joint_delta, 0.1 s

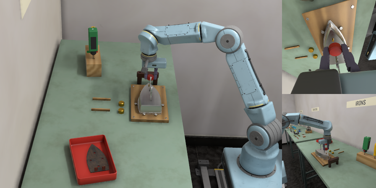R joints 49 31 31 80 -42 87 48, 536 -270 114, 0 0 -100, -100 0 0, 29. Torso joints 373. Base. Camera 665 1418 1165, -5 -83 -56, -100 2 6

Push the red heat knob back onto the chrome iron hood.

R503505503513502480508471 B500500500
